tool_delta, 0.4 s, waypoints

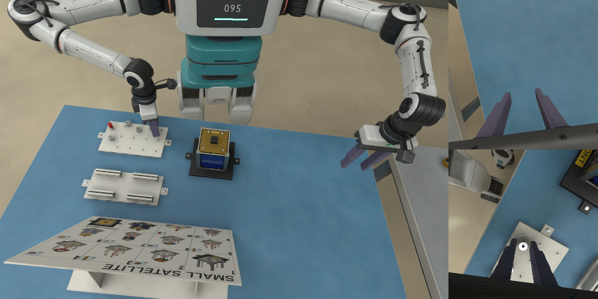R -192 722 503, 0 100 0, 28 0 -96, 28. L 451 614 333, 0 100 0, -100 0 8, 52. Base. Camera 1603, 7 86 51, 100 -8 0

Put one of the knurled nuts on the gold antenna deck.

R500500500500500500472 L500500500 B500500500
